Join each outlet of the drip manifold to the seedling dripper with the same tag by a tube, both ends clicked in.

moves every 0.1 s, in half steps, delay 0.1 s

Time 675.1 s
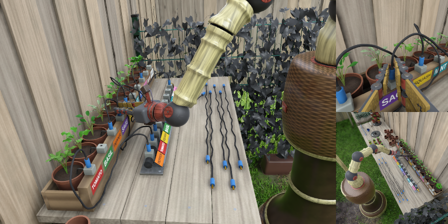C527 R444606481424518562563498578012e559513461

R512534505
R510518503498500494500
R506502500500500498500
R504494500500498500500
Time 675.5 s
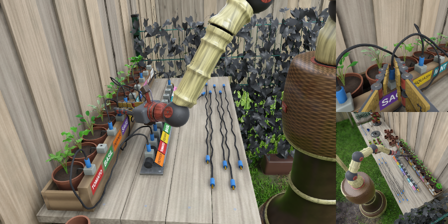C527 R444606480424518562563497578012e559513461

R504488500498498502500
R504490500
R504492500
R504494500
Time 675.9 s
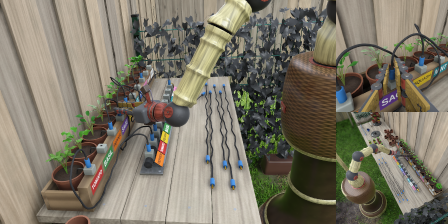C527 R444606480423518562562498578012e560512461

hold
hold
R504494500498500500510
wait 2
R504494500500500500500
hold
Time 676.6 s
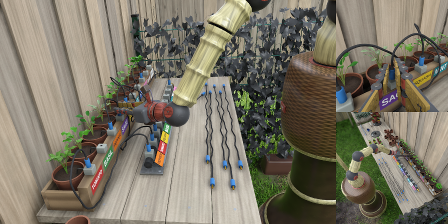C527 R444606480423518562562498578015e560511461

hold
hold
hold
R506494500
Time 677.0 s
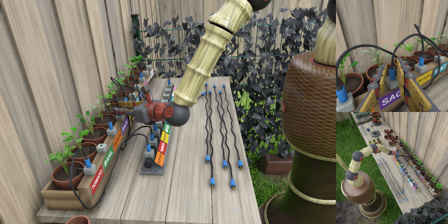C527 R444606480423518562562498578022e560511461

R512490495
R523482486
R536470476
R548460475496508498500
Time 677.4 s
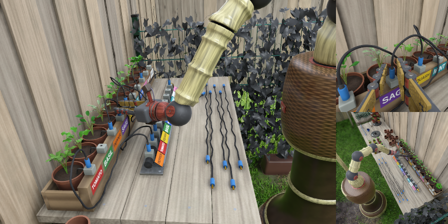C527 R447604478423518561562498578022e562507459

R557452482492520493500
R560456500487536487500
R561468522479556483500
R557478540471570480500
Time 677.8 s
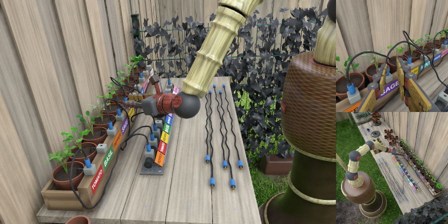C527 R459595476437527572575499566022e565497455

R559486552463580481500
R558490558459584485500
R560490556457586491500
R560490554456586499500
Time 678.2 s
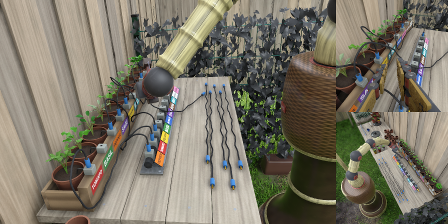C527 R471593486486553584599500516022e559494461

R560488554456586505500
R558488554457586511500
R558486554459586517500
R556486554462586522500
